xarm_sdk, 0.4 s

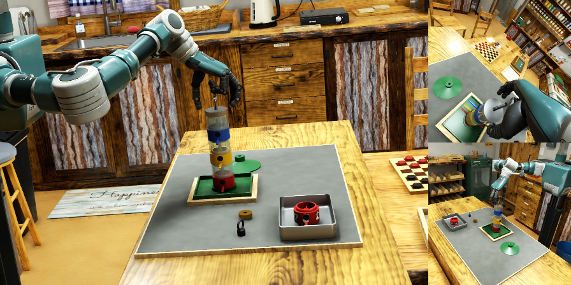R 582 -21 249, -2 2 -100, 98 21 -1, 69, tips 15 5 124, 24 89 125, 7 89 125, -10 39 64, -22 40 58. Base. Camera 790 -1610 644, -13 95 -30, 99 11 -10
arm.set_servo_cartesian([581.9, -21.1, 249.0, -179.2, -1.1, 101.8])
arm.set_gripper_position(611)
arm.move_thumb(14.8, 4.8, 124.3)
arm.move_index(24.1, 88.9, 125.2)
arm.move_middle(6.7, 88.6, 125.2)
arm.move_ring(-9.9, 39.2, 63.9)
arm.move_little(-21.9, 39.6, 58.0)
base.move(0.0, 0.0, 0.0)

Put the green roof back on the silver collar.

arm.set_servo_cartesian([583.8, -11.9, 300.5, -179.3, -1.2, 100.8])
arm.set_gripper_position(383)
arm.move_thumb(14.9, 17.5, 124.3)
arm.move_index(24.1, 74.7, 125.2)
arm.move_middle(6.7, 75.6, 125.2)
arm.move_ring(-9.9, 40.2, 65.9)
arm.move_little(-21.7, 39.4, 59.5)
